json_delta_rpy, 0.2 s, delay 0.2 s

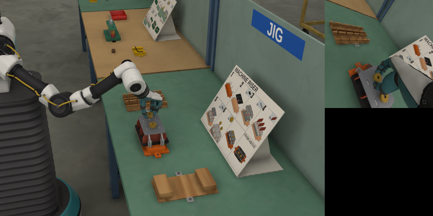R 601 -409 113, -1 1 -100, 83 55 0, 23, tips 15 29 124, 23 66 125, 6 67 125, -10 43 56, -22 42 51. Base. Camera 266 -1795 960, 24 83 -50, 96 -27 1

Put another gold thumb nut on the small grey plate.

{"arm": {"position": {"x": 0.5, "y": -0.2, "z": -2.8}, "rotation": {"roll": -0.2, "pitch": 0.2, "yaw": -5.8}, "grip": 0.08}}
